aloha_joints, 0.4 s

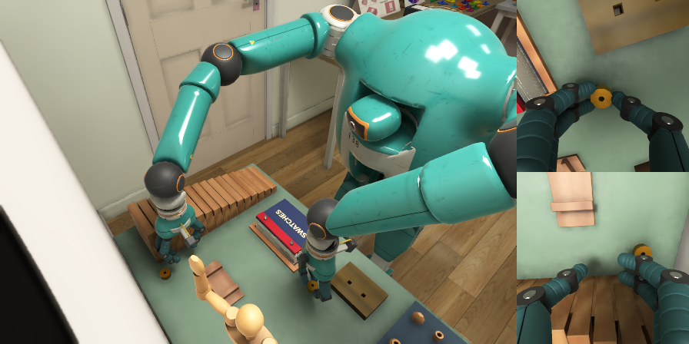R joints 98 34 -102 55 -74 67 -143, 606 -151 817, 1 -2 -100, 100 0 1, 34, tips 0 -26 145, 12 25 146, -12 25 147. L joints 117 39 -127 105 -80 40 148, 423 107 803, 0 0 -100, 35 94 0, 17, tips 0 18 145, 12 -16 147, -12 -16 146. Torso joints 464. Base. Camera 728 307 1472, -45 -58 -68, -78 62 -1
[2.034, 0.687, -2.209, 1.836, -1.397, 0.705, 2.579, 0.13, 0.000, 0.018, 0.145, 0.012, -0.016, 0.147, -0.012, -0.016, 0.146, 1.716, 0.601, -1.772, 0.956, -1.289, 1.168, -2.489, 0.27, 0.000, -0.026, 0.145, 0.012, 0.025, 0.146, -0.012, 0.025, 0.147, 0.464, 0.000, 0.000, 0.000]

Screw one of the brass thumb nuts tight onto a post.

[2.142, 0.644, -2.115, 1.910, -1.320, 0.789, 2.594, 0.02, 0.000, 0.008, 0.142, 0.012, -0.008, 0.144, -0.012, -0.009, 0.143, 1.715, 0.598, -1.772, 0.951, -1.288, 1.169, -2.491, 0.27, 0.000, -0.026, 0.145, 0.012, 0.024, 0.146, -0.012, 0.025, 0.147, 0.464, 0.000, 0.000, 0.000]
